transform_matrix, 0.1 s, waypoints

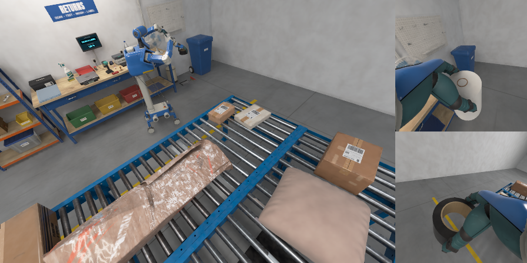R 563 -247 1245, 28 32 -91, 74 -67 0, 96, tips 15 -14 121, 21 111 120, 4 107 125. L 523 415 1323, 51 -15 -85, -40 -91 -9, 87, tips 15 -1 125, 21 -106 124, 4 -98 126. Base. Camera -96 -2593 2012, 21 69 -69, 92 -38 -10
right matrix: 0.612 0.738 0.284 0.563 0.667 -0.675 0.316 -0.247 0.425 -0.004 -0.905 1.245; gripper: 0.096; thumb: 0.015 -0.014 0.121; index: 0.021 0.111 0.120; middle: 0.004 0.107 0.125
left matrix: 0.761 -0.403 0.509 0.523 -0.386 -0.911 -0.145 0.415 0.522 -0.086 -0.849 1.323; gripper: 0.087; thumb: 0.015 -0.001 0.125; index: 0.021 -0.106 0.124; middle: 0.004 -0.098 0.126
base: 0.000 0.000 0.000

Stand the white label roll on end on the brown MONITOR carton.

right matrix: 0.610 0.738 0.289 0.560 0.669 -0.675 0.311 -0.244 0.424 0.004 -0.906 1.248; gripper: 0.094; thumb: 0.015 0.000 0.124; index: 0.021 0.098 0.124; middle: 0.004 0.095 0.126
left matrix: 0.760 -0.398 0.513 0.521 -0.378 -0.914 -0.149 0.421 0.528 -0.081 -0.845 1.323; gripper: 0.072; thumb: 0.018 -0.037 0.122; index: 0.020 -0.089 0.128; middle: 0.004 -0.084 0.126
base: 0.036 -0.007 -0.022
